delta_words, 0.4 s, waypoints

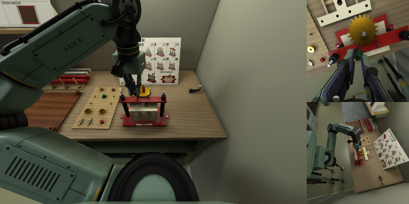R -73 274 308, 0 100 0, 95 0 -32, 13. Base. Head 0 48. Camera 475, 0 74 67, 100 0 0

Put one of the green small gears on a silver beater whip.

R left 1 down 7 tipaway 0 close 13 B500500500 E500500
